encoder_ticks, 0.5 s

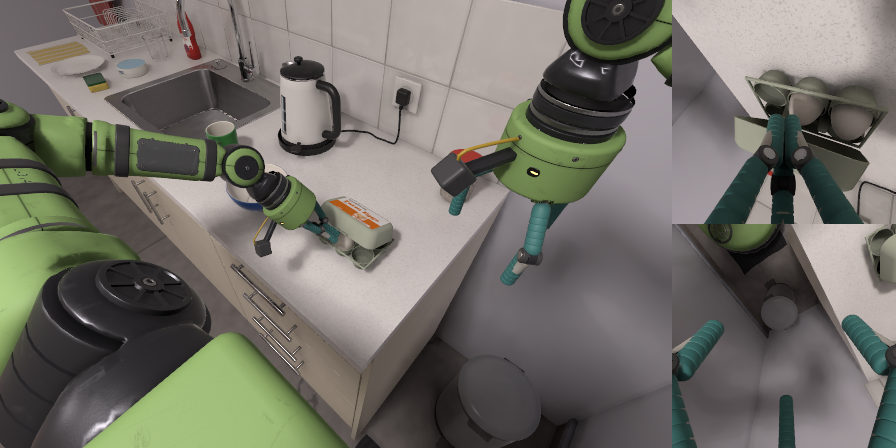R joints 112 2 -86 84 -69 97 -96, 406 76 296, 0 0 -100, 0 100 0, 102. L joints 42 98 -68 118 111 -30 26, 410 342 84, 44 -45 -78, -24 77 -59, 2. Torso joints 821. Camera 108 53 579, 49 45 -74, 68 -74 0
3319,2070,1069,3002,1265,3147,955,102,2521,3159,1272,3389,3310,1705,2339,2,821

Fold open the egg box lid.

3319,2071,1069,3002,1265,3147,954,102,2612,3029,1416,3279,3234,1415,2503,0,821
